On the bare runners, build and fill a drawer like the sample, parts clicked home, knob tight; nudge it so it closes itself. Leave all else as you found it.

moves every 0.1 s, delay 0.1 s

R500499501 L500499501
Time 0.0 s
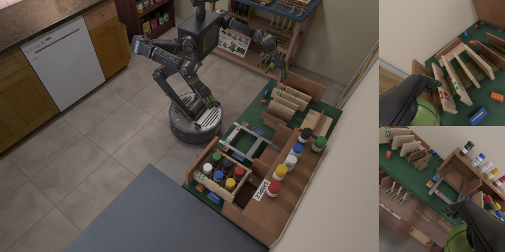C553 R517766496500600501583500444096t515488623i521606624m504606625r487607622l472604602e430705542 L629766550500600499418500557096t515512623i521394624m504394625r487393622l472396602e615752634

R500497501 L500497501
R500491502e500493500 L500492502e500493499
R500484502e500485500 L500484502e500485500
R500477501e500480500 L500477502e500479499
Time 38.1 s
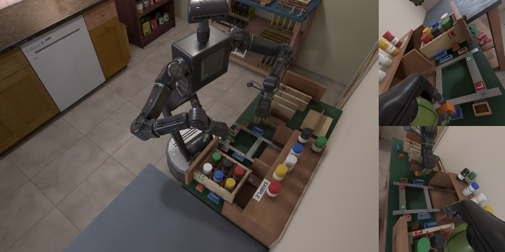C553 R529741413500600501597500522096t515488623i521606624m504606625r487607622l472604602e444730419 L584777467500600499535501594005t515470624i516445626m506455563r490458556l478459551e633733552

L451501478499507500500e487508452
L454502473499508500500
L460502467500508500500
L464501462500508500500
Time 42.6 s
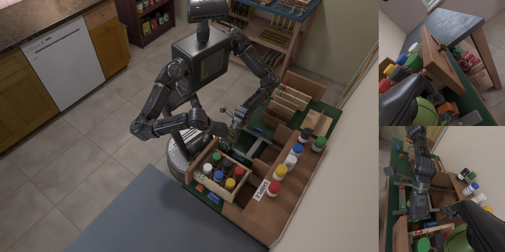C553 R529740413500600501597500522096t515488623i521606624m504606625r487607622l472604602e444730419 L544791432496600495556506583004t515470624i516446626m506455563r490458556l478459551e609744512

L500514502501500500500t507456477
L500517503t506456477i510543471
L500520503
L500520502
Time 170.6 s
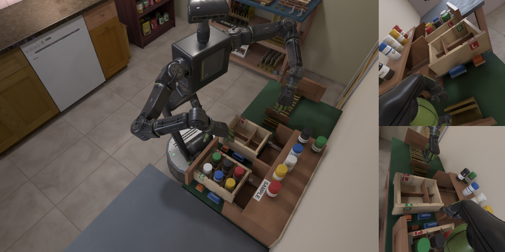C553 R530740413500600501597500522096t515488623i521606624m504606625r487607622l472604602e444730419 L626774489498600500550501587026t514474624i524433626m506433625r490460566l479461560e635705580

L510516512500510499500
L503516504
L500510501
hold
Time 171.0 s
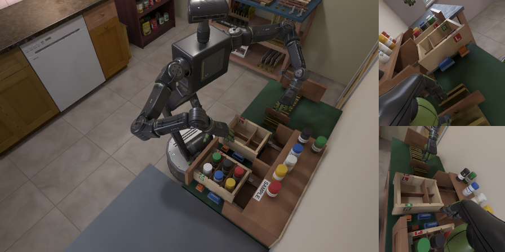C553 R530740413500600500597500522096t515488623i521606624m504606625r487607622l472604602e444730419 L629781493499600500560501580026t514474624i524433626m506433625r490460566l479461560e635708580

hold
hold
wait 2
L499499500e500496497
hold
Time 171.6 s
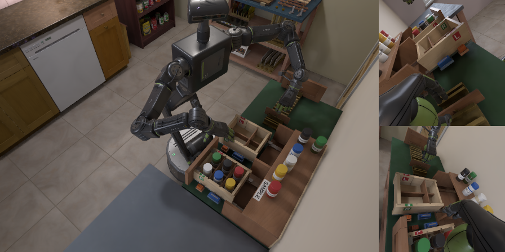C553 R530740413500600500597500522096t515488623i521606624m504606625r487607622l472604602e444730419 L630781493499600500560501580026t514474624i524433626m506433625r490460566l479461560e635707580

L499498499
hold
L499499501
L499500501
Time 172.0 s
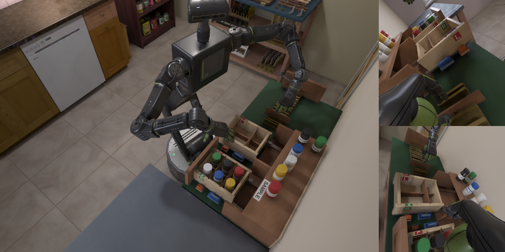C553 R529741413500600501597500522096t515488623i521606624m504606625r487607622l472604602e444730419 L629781492499600500559501580026t514474624i524433626m506433625r490460566l479461560e635706579

L498503501501501499500
L497507501501501498500
L497512501
L498515500501500499500
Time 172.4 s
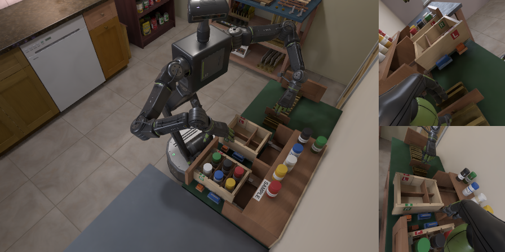C553 R529740413500600500597500522096t515488623i521606624m504606625r487607622l472604602e444730419 L629784492501600501560499580026t514474624i524433626m506433625r490460566l479461560e636707578

L499513500
L499509501
L499504501
hold
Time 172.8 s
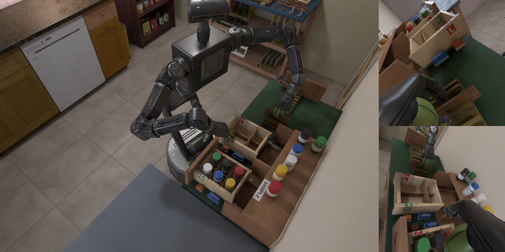C553 R530740413500600500597500522096t515488623i521606624m504606625r487607622l472604602e444730419 L629789492501600502560498580026t514474624i524433626m506433625r490460566l479461560e636709577

hold
Lt501493500i497505500m498505500
Lt502486498i498510497m498510496
Lt502486498i498510497
Lt502486498i499510497m499509496
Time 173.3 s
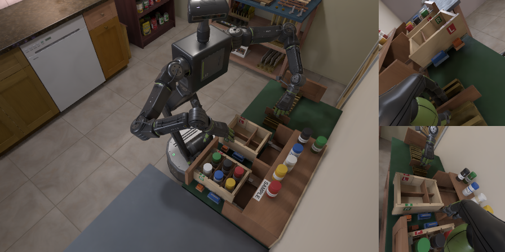C553 R529740413500600500597500522096t515488623i521606624m504606625r487607622l472604602e444730419 L629789492501600502560498580006t516463623i522442623m504441622r490460566l479461560e636709577

Lt502487497i499508497m500508496
Lt502486496i499509496m500508496
Lt502482494i499509496m501509495
Lt502480492
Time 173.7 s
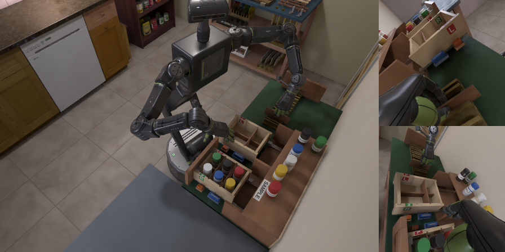C553 R530740413500600500597500522096t515488623i521606624m504606625r487607622l472604602e444730419 L629789492501600502560498580001t516460624i521444623m504444621r490460566l479461560e636709577

hold
Lt502481492
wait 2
L499491501
L499482500
L496471498500498500500
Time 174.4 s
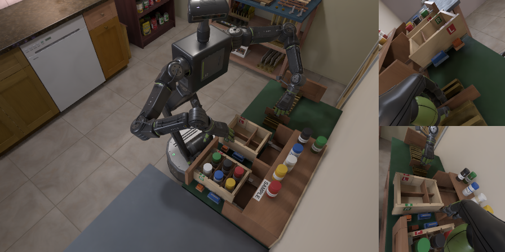C553 R530740413500600501597500522096t515488623i521606624m504606625r487607622l472604602e444730419 L629787492501600502560498580001t516459624i521444623m505444621r490460566l479461560e636708578

L492466496500495500500e498485506
L483468490500489500500e499483502
L475476485501484501500e500485496
L471480482500482501500e501483491
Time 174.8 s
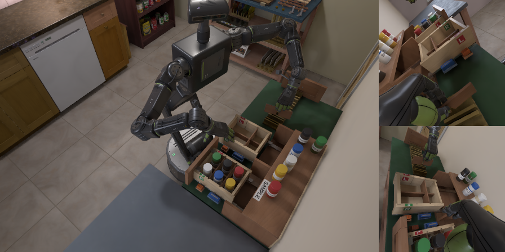C553 R529740413500600501597500522096t515488623i521606624m504606625r487607622l472604602e444730419 L624774489501600502551498586000t517459624i521443623m505445621r490460566l479461560e635701579

L470482482500481501500
L471482481500480501500
L471483482501480502500
L470483482501481502500e501491477
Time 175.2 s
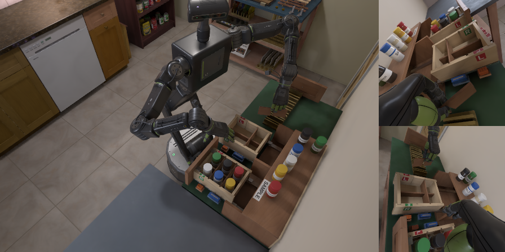C553 R529741413500600501597500522096t515488623i521606624m504606625r487607622l472604602e444729419 L611767481499600503525498597000t517459624i521443623m505445621r490460566l479461560e636694572

L471484482500481501500
L471486482500480501500
L471486482500480501500
L471489482500480501500
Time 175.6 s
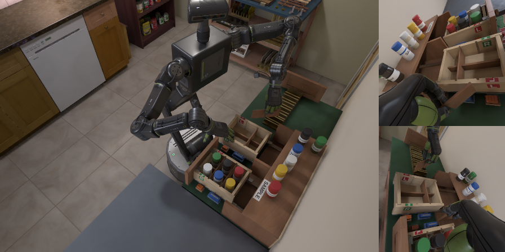C553 R529740413500600500597500522096t515488623i521606624m504606625r487607622l472604602e444730419 L599761473497600503498497600000t517459624i521443623m505445621r490460566l479461560e636690559

L471490482500480501500
L471491483500481502500e489490454
L471492483501481502500e486488453
L471493483501481501500e482490451
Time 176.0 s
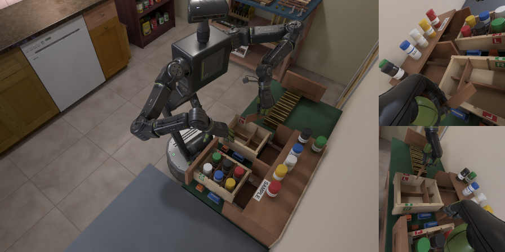C553 R529741413500600501597500522096t515488623i521606624m504606625r487607622l472604602e444730419 L586757465494600502470496595000t517459624i521443623m505445621r490460566l479461560e632686540

L470495483500481501500e478493451
L471495483500481501500e475494453
L471496484500481501500e473495456
L473499485500482501500e471498459
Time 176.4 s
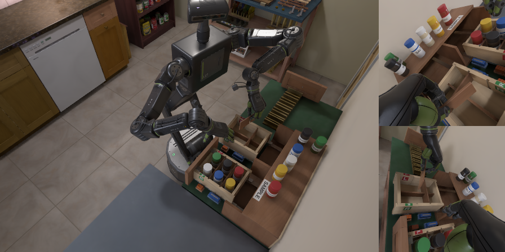C553 R529741413500600501597500522096t515488623i521606624m504606625r487607622l472604602e444730419 L574755457492600502445494583000t517459624i521443623m505445621r490460566l479461560e621683519

L476503487501484501500
L485508492500490501500
L495513498500496501500
L501510501
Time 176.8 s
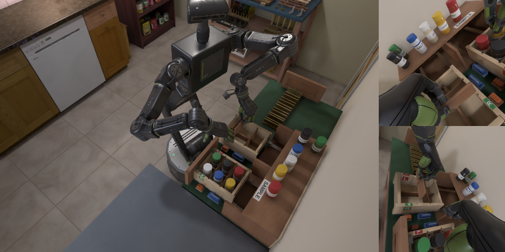C553 R529741413500600501597500522096t515488623i521606624m504606625r487607622l472604602e444730419 L565758451491600501430493571000t517459624i521443623m505445621r490460566l479461560e614685509

L501503502
hold
hold
L499501501502500500500
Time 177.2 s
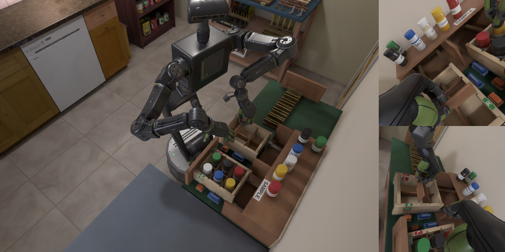C553 R529740413500600500597500522096t515488623i521606624m504606625r487607622l472604602e444730419 L565760452490600501430493571000t517459624i521443623m505445621r490460566l479461560e614686509

L500502501503500500500
L501503501504500500500
L502503501504499500500
L501504501503499500500
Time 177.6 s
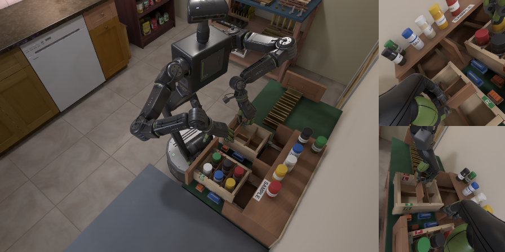C553 R529741413500600501597500522096t515488623i521606624m504606625r487607622l472604602e444730419 L565761452490599506430489570000t517459624i521443623m505445621r490460566l479461560e613687508

L500505501501500500500
L500505502
L500504501
L499503500
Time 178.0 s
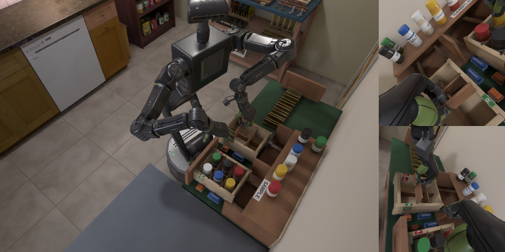C553 R529741413500600501597500522096t515488623i521606624m504606625r487607622l472604602e444730419 L566764452490599508429488570000t517459624i521443623m505445621r490460566l479461560e613688507

L498503500
L499503500
L500503501499500501500
L501503503498500502500
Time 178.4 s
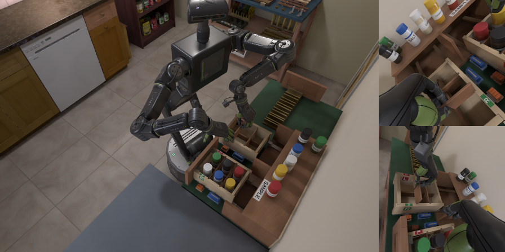C553 R529741413500600501597500522096t515488623i521606624m504606625r487607622l472604602e444730419 L565765451490599508429488570000t517459624i521443623m505445620r490460566l479461560e613690506

L502503504497500502500
L502502504497500502500
L501501503
hold
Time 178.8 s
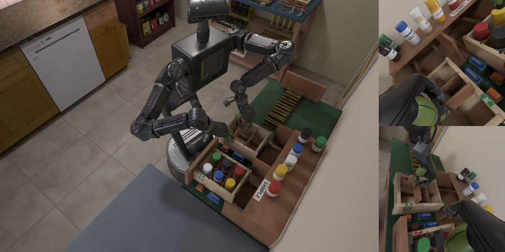C553 R529741413500600501597500522096t515488623i521606624m504606625r487607622l472604602e444730419 L566767452487599504430488570000t517459624i521443623m505445620r490460566l479461560e615691508

L500500502
hold
hold
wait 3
L501499502
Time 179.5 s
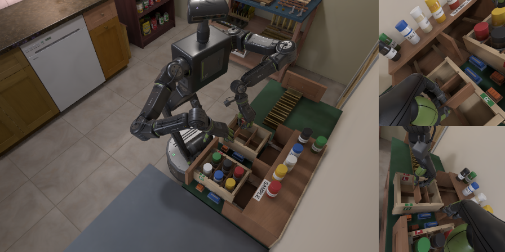C553 R529741413500600501597500522096t515488623i521606624m504606625r487607622l472604602e444730419 L566767452487599504430488570000t517459624i521443623m505445620r490460566l479461560e615691508

hold
hold
hold
L500505501e499502498
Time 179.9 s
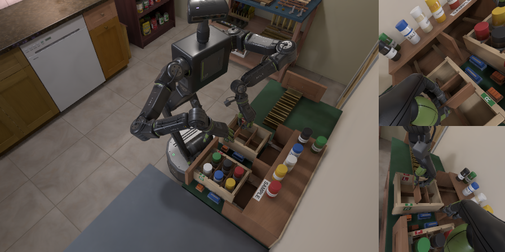C553 R529741413500600501597500522096t515488623i521606624m504606625r487607622l472604602e444730419 L566767452487599504430488570000t517459624i521443623m505445620r490460566l479461560e615691508

L500513501e498506496
L500519501e498511495
L500521502e500514496
L500521502e498514495
